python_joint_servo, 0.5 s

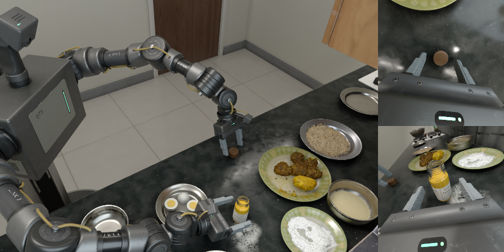R joints 94 34 -121 77 11 -4 -79, 792 -163 48, 76 60 -26, 62 -78 0, 85. L joints 108 4 -127 47 -51 33 109, 752 123 32, 27 -21 -94, -60 -80 0, 70. Torso joints 591. Camera 743 -686 846, -15 73 -67, 98 20 1
right.servo_j([1.642, 0.592, -2.107, 1.351, 0.197, -0.064, -1.383])
right.gripper.move(0.085)
left.servo_j([1.880, 0.070, -2.217, 0.826, -0.898, 0.570, 1.905])
left.gripper.move(0.070)
torso.move(0.591)

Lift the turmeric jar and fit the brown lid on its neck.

right.servo_j([1.616, 0.535, -2.091, 1.259, 0.193, -0.036, -1.369])
right.gripper.move(0.070)
left.servo_j([1.849, 0.048, -2.230, 0.782, -0.887, 0.576, 1.896])
left.gripper.move(0.055)
